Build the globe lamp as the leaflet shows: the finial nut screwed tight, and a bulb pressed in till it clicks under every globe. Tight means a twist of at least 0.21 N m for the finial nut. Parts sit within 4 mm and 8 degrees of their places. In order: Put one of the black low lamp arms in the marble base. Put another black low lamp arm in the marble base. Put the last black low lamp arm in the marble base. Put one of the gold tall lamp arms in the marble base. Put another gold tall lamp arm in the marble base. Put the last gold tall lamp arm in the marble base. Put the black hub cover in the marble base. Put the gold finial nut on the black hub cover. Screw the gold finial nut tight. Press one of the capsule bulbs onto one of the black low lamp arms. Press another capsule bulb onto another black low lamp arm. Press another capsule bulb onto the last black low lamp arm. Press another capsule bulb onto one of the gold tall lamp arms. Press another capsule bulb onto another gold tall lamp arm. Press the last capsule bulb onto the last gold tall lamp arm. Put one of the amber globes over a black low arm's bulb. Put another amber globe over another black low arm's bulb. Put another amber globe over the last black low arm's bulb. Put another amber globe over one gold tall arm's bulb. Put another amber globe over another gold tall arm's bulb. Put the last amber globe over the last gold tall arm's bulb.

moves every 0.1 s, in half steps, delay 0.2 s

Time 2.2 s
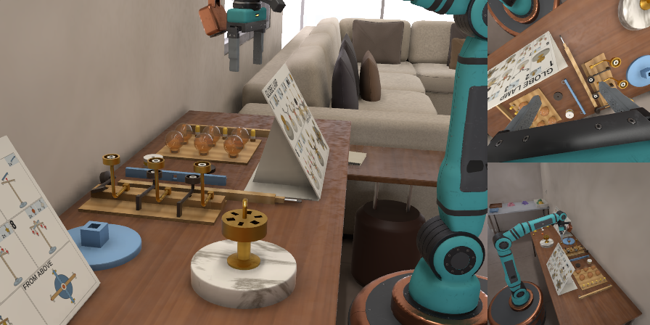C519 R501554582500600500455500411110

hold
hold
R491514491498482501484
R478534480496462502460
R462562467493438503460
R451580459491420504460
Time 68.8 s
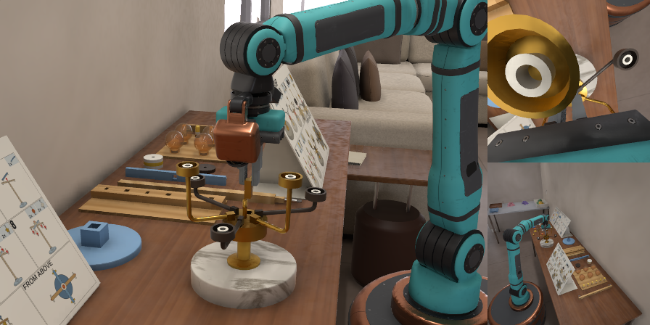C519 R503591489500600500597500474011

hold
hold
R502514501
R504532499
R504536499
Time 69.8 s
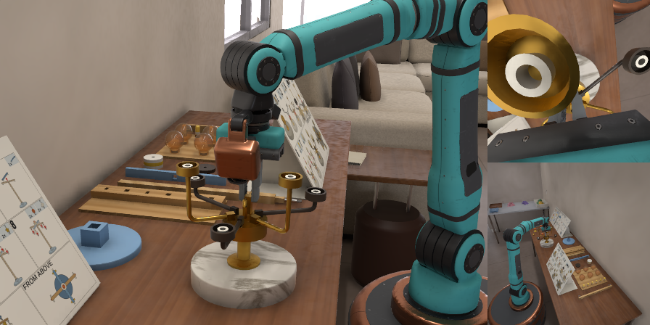C519 R503598488500600499597500475011

R502500501502500499500
hold
hold
hold
R502506501
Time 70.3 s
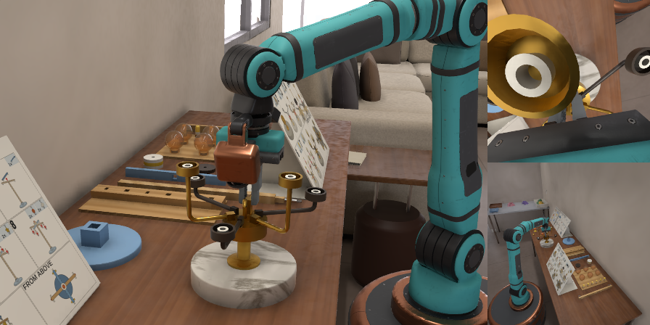C519 R503599488500600500597500475011

R502516501
R502520501
R502518501
hold
hold
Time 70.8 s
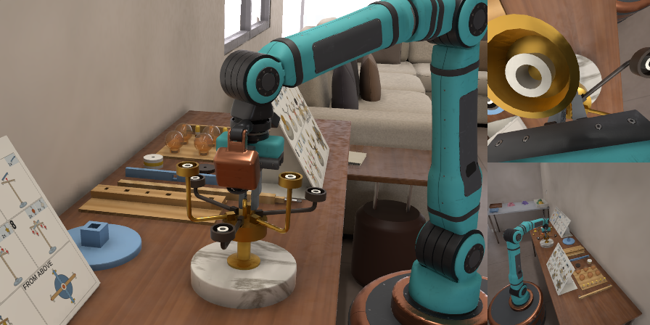C519 R503602488500600500597500475011

R502500501
hold
hold
R502500501500500500510
R502500501500500500509
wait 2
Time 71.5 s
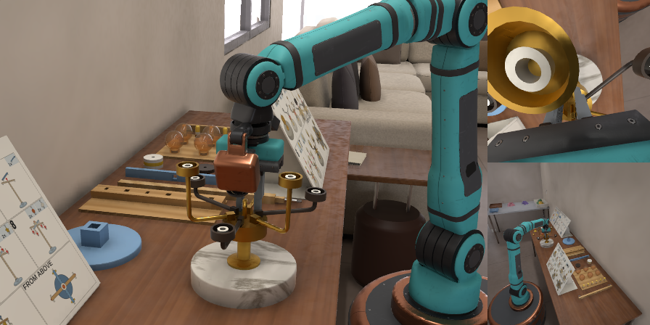C519 R502603488500600500597500475020

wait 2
R502476501
R503450503
R502414506
R501388512500498500504
R498374523500494500500
R496372538499490498506
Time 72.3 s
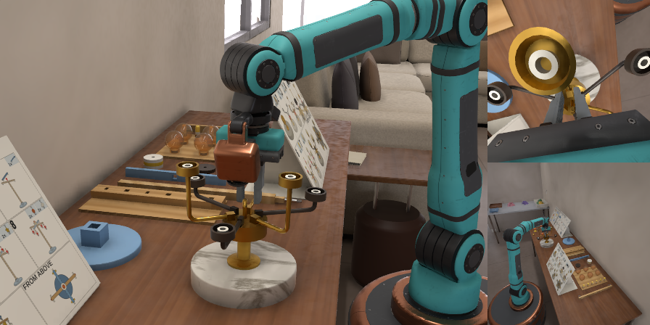C519 R502594489500600500597500475023

R490382560500484498500
R486396581499478496508
R480424602497472496500
R477450617497468494509
R476478628495466495500
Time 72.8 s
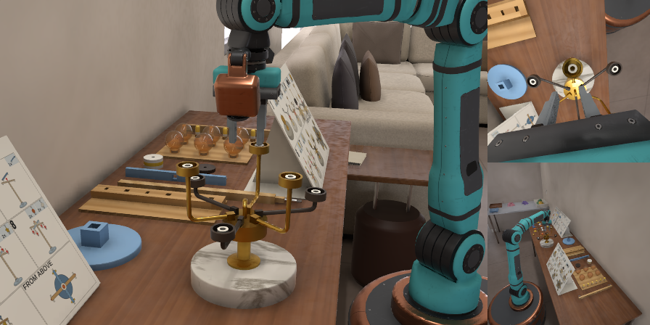C519 R500569500502600499599498485038

R476498630496464494508
R475518631496464496500
R476530629496466496508
R477542626496466496500
R476548626497466495507
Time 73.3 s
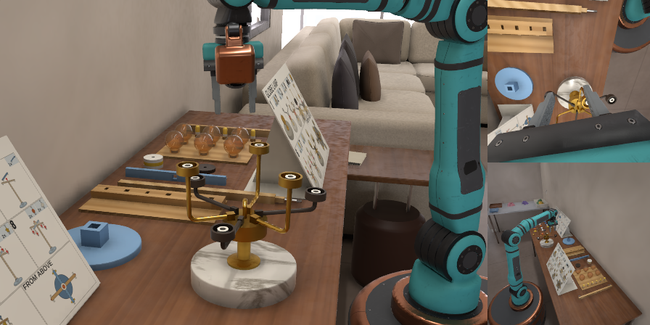C519 R494567527506600496599494511063

R477554622496466497500
R476558622495468497500
R479562619495468496500
R479564620495468496500
R477568618494468498500
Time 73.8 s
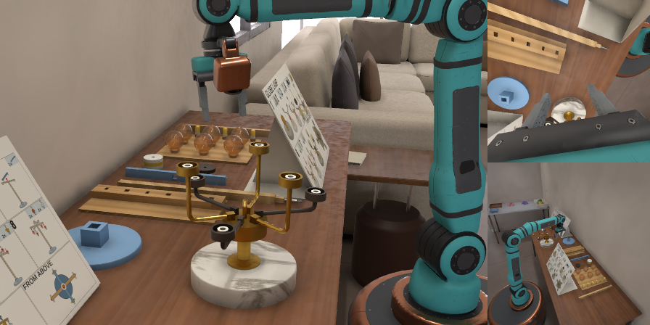C519 R489578553511599493593492536070

R478568618495470497503
R478568618495470497500
R477566617494470499500
R477568616494468498500
R478570615494468498500
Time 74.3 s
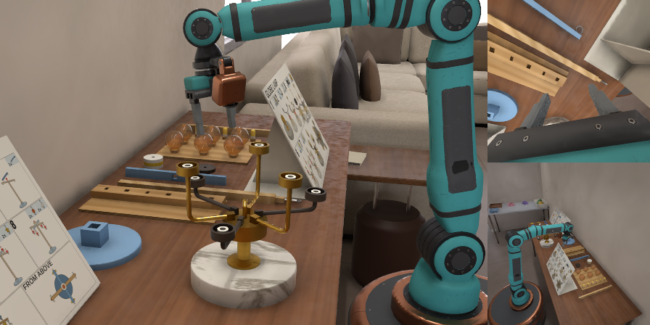C519 R484593578515599491582493557073

R479570616494468498500
R479570615494470498500
R477570615493470499500
R478572614493470498500
R478574613493470498500
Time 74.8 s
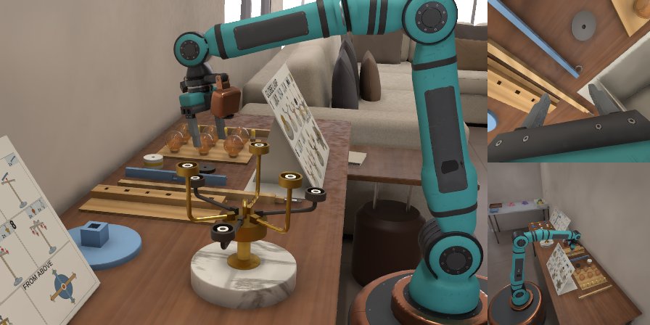C519 R478608603519598489567495574073

R480574607493472498500
R485566586494478499500
R490554561496484500500
R495534534
hold
